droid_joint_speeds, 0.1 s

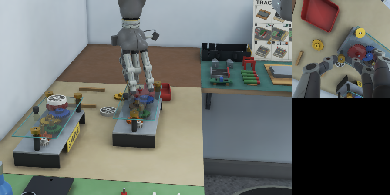R joints 3 56 15 96 -34 36 -103, 622 87 116, 1 0 -100, -51 86 0, 20, tips 0 -23 175, 30 99 175, 0 21 178, -30 98 175. Torso joints 899. Base. Camera 400 1452 603, 11 -92 -37, -99 -13 1

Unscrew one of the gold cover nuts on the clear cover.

[-0.07, -0.02, -0.10, 0.01, 0.17, -0.04, 0.43, 0.88, 0.000, -0.030, 0.010, 0.000, 0.000, 0.000, 0.000, 0.040, 0.010, 0.000, 0.000, 0.000, 0.000, 0.000, 0.000, 0.00]
